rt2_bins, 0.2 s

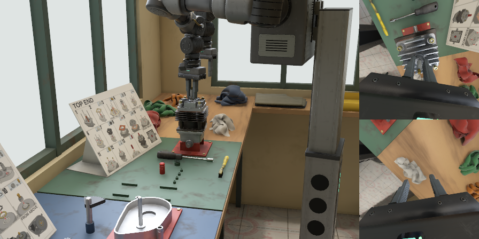R 489 -311 1083, 0 0 -100, 98 -20 0, 52. L 425 -14 1043, 0 0 -100, 97 -26 0, 20. Base. Camera -250 1547 1435, 41 -87 -28, -91 -42 -1

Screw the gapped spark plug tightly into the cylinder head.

0 128 128 128 128 128 128 134 128 128 128 128 128 67 218 128 128 128
